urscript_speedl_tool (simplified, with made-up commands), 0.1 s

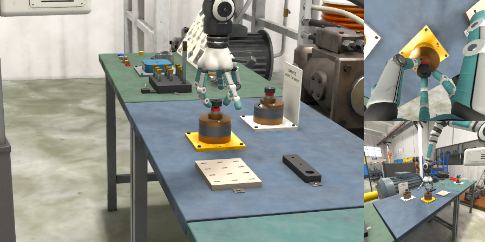R 101 422 1600, 1 100 0, -99 1 -13, 39, tips 0 -27 147, 112 -37 129, 16 23 147, -16 22 147, -111 -36 131. Base. Camera 542, 1 29 96, 100 -2 0

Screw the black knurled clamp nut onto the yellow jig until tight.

speedl(in_tool([0.000, 0.000, 0.000, 0.00, 0.00, 0.00]), a=5)
rq_move(208)
set_thumb([0.000, 0.015, 0.000])
set_index([0.000, 0.000, 0.000])
set_middle([0.000, 0.000, 0.000])
set_ring([0.000, 0.000, 0.000])
set_little([0.000, 0.000, 0.000])
set_base([0.000, 0.000, 0.00])
